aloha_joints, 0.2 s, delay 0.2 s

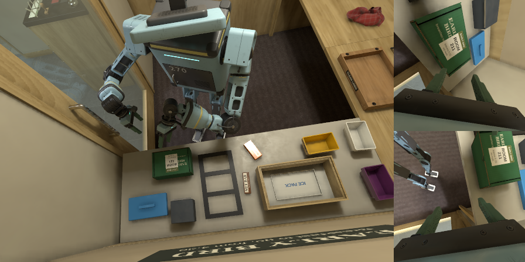R joints 37 46 -25 121 73 -96 110, 382 -222 174, 6 40 -92, 88 41 23, 86. L joints 56 7 -62 113 13 -102 -33, 448 -31 205, 63 -13 -77, 75 -15 64, 59. Torso joints 506. Base. Camera 696 366 1182, -33 -24 -91, -31 94 -13
[0.982, 0.124, -1.087, 1.967, 0.227, -1.787, -0.571, 0.54, 0.648, 0.802, -0.442, 2.107, 1.281, -1.683, 1.925, 0.78, 0.506, 0.000, 0.000, 0.000]

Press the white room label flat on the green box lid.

done
